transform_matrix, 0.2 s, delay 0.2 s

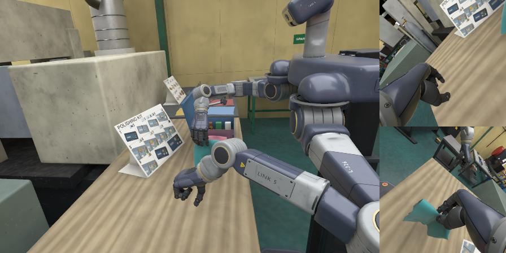R 409 -109 183, 1 0 -100, 0 100 0, 0, tips 16 33 125, 26 47 124, 4 50 125, -13 48 122, -27 49 109. L 421 247 163, 10 -4 -99, -93 34 -11, 17, tips 15 -25 125, 15 -69 126, 6 -43 74, -10 -40 66, -22 -39 59. Base. Camera 299 776 603, 18 -92 -35, -98 -16 -8
right matrix: -1.000 -0.001 0.006 0.409 -0.001 1.000 0.002 -0.109 -0.006 0.002 -1.000 0.183; gripper: 0.000; thumb: 0.016 0.033 0.125; index: 0.026 0.047 0.124; middle: 0.004 0.050 0.125; ring: -0.013 0.048 0.122; little: -0.027 0.049 0.109
left matrix: -0.346 -0.933 0.101 0.421 -0.938 0.344 -0.039 0.247 0.002 -0.108 -0.994 0.163; gripper: 0.017; thumb: 0.015 -0.025 0.125; index: 0.015 -0.069 0.126; middle: 0.006 -0.043 0.074; ring: -0.010 -0.040 0.066; little: -0.022 -0.039 0.059
base: 0.000 0.000 0.000

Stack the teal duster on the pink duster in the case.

right matrix: -1.000 0.001 0.004 0.395 0.001 1.000 0.000 -0.157 -0.004 0.000 -1.000 0.183; thumb: 0.017 0.060 0.115; index: 0.019 0.037 0.120; middle: 0.004 0.043 0.121; ring: -0.013 0.047 0.122
left matrix: -0.346 -0.933 0.101 0.420 -0.938 0.344 -0.039 0.246 0.001 -0.108 -0.994 0.163; thumb: 0.015 -0.024 0.125; index: 0.015 -0.070 0.126; middle: 0.006 -0.043 0.073; little: -0.021 -0.039 0.059
